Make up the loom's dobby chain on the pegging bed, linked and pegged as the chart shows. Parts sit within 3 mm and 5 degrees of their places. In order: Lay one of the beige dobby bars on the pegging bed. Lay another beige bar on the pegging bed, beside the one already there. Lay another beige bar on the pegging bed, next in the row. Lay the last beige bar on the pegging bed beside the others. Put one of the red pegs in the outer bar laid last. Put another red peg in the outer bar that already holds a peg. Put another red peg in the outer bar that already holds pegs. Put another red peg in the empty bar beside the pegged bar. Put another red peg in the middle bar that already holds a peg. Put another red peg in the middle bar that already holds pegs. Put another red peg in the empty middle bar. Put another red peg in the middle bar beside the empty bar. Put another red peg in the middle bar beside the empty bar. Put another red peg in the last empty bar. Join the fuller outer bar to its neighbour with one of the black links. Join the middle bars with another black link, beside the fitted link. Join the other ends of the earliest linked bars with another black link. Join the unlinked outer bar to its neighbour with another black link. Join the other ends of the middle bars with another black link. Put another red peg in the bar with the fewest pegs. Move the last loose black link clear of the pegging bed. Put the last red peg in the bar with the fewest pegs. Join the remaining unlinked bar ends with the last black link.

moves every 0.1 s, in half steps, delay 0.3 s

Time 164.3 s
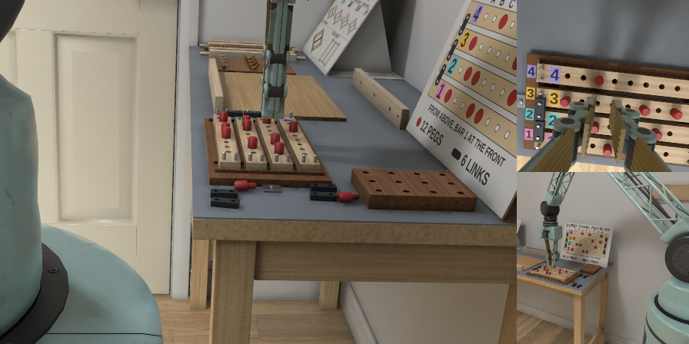C518 R511562520500600501505502400021e489389442

R528500402496502499500
R528500402496504501500
R528502402
R529504404496502499500
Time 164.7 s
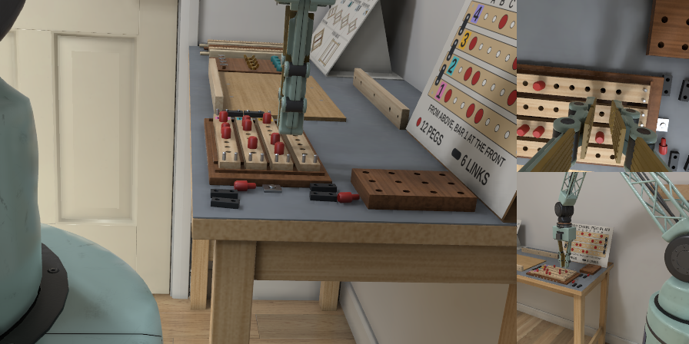C518 R517562499500600502503502400021e494381431

R523510421
R516512439496502499500
R509510466
hold
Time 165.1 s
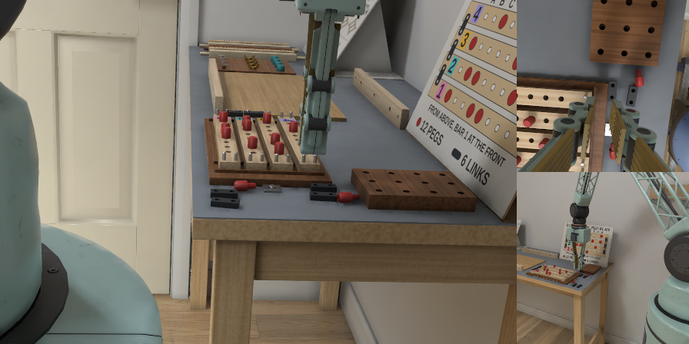C518 R523563478500600502502502400021e499375423

hold
hold
R504524499
R506548498
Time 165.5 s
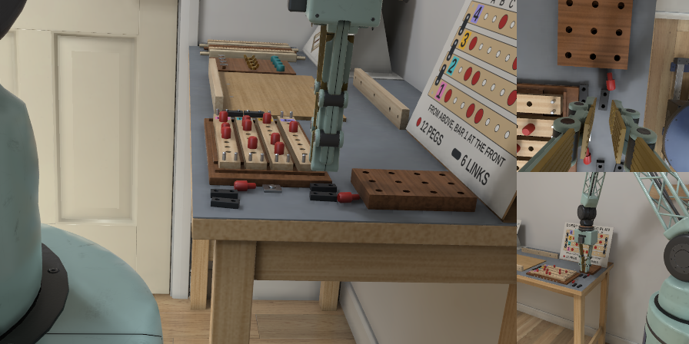C518 R525564472500600501501501400021e501375422

R504550501
R502534499
R500518500
R500510500
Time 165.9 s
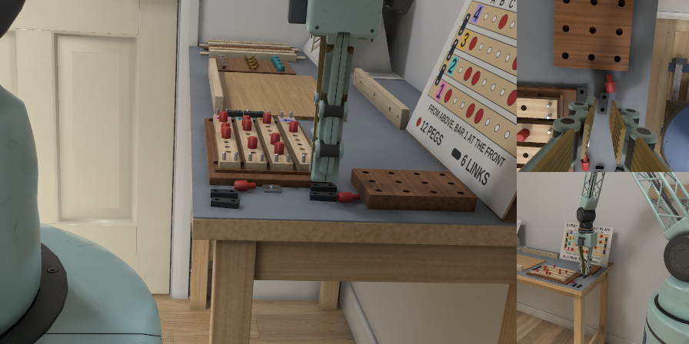C518 R525571472500600500501500400021e504381427

R500504500
hold
hold
hold
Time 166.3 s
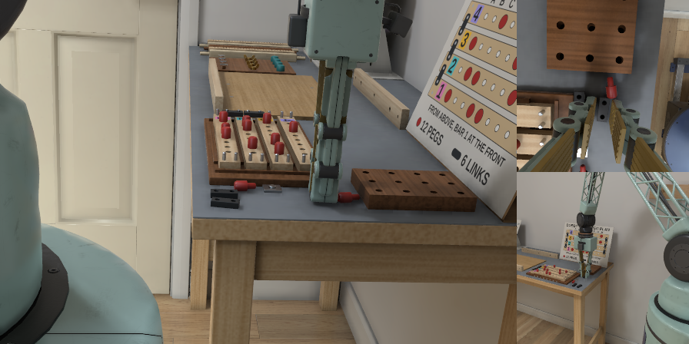C518 R526575472500600500501500400021e504382429

R500500500500500500479
hold
hold
hold
hold
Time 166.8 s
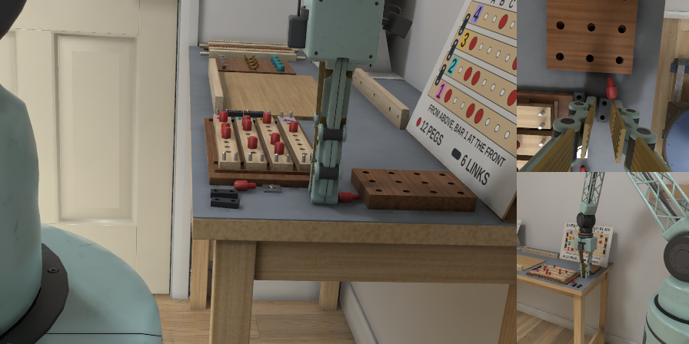C518 R526575472500600500501500400016e504382429

hold
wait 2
R499470498
R496444501
R480436510500498500500
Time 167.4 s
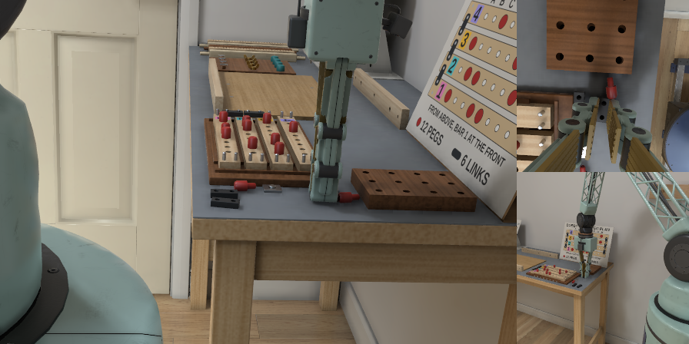C518 R526575472500600500501500400013e504382429

R461452524498496501500
R442472535496494501500
R429492543498494501500
R424504549501494502500
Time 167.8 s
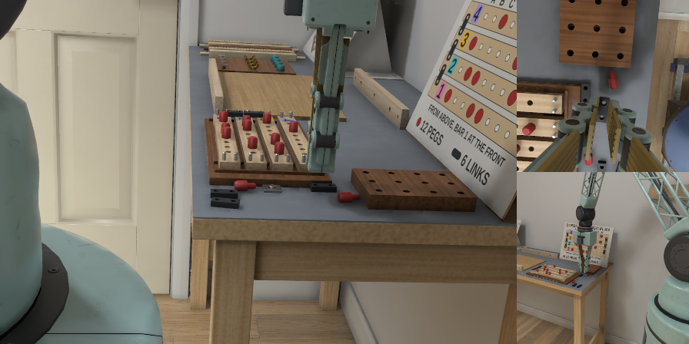C518 R521563474500600501502501400013e498375422

R425502544501494502500
R438506537503494503500
R452510528503494503500
R473506516
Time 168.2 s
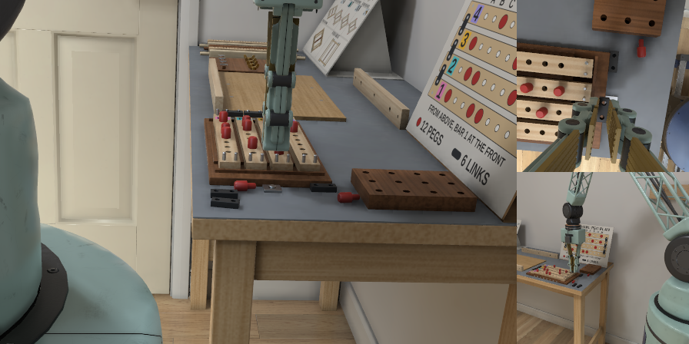C518 R506562484501600499507499400013e486376428

hold
hold
hold
hold
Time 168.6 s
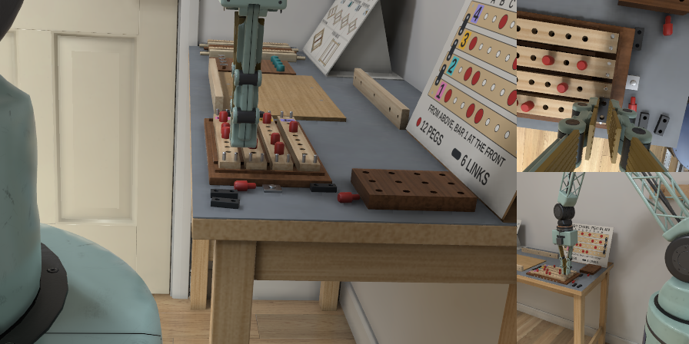C518 R499563488501600500509500400013e482377431

hold
R502508499500502500500
R502514499
R500516500
R499514498
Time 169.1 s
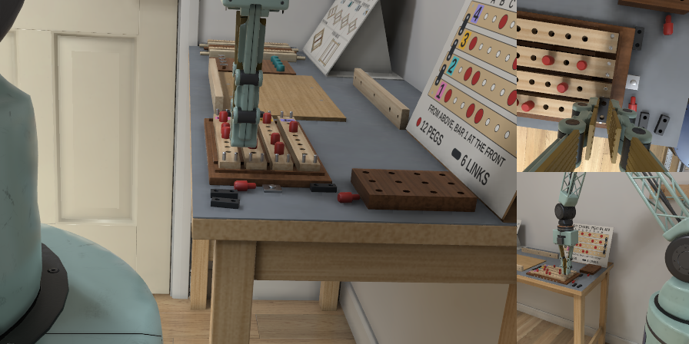C518 R499563488500600500509500400013e483377431

R500516500
R500516500
R500510500
hold
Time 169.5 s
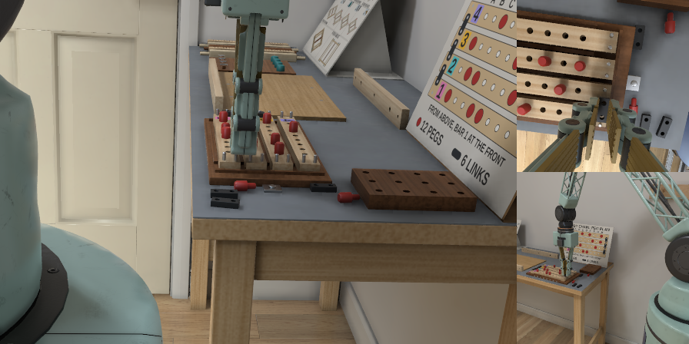C518 R499567487500600500508500400013e484379433

hold
R500500500500500500510
R500500500500500500508
hold
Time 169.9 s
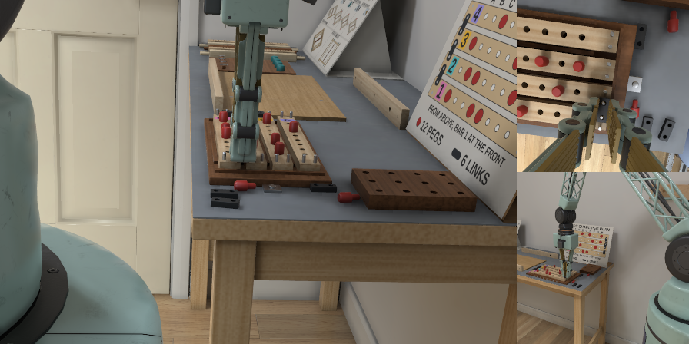C518 R499568487500600500508500400013e484380433

hold
hold
hold
R500482500
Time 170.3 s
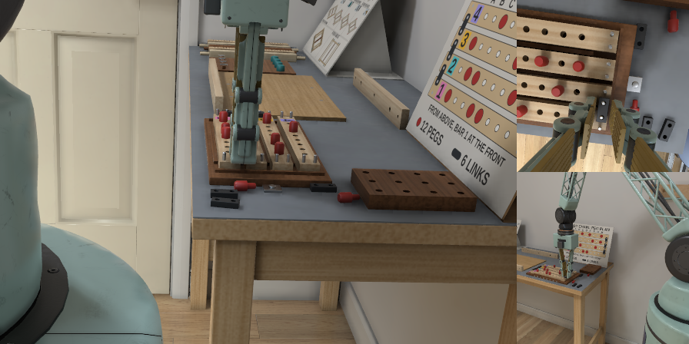C518 R499568487500600500508500400021e484380434

R501466496500502500497
R496466480500504500500
R493482462498508501500
R490492443498512501500
R488498429500514500500
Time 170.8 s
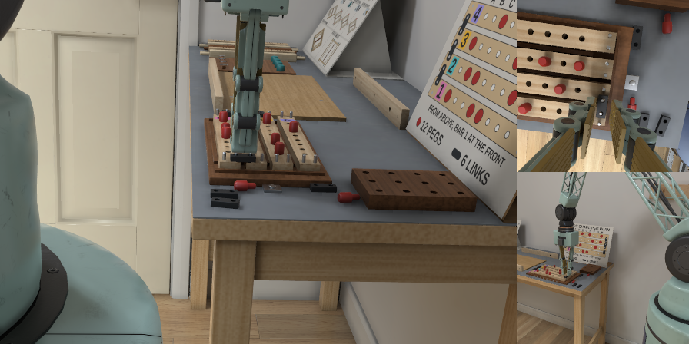C518 R499563486500600501507501400018e483376429

R487500425500514500500
R487500427498514501500
R488508437496512501500
R490514451496508501500
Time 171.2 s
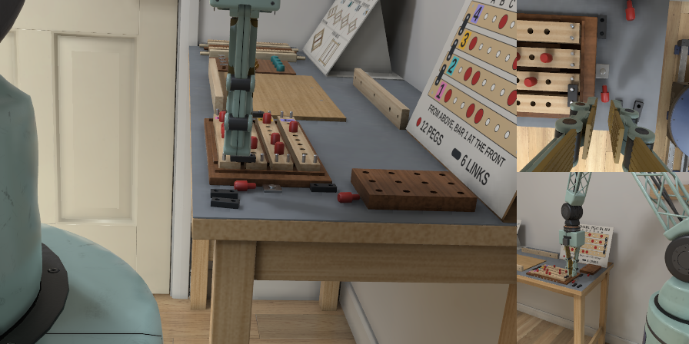C518 R496562471500600501497501400018e482370423

R495514474496504501500
hold
hold
hold
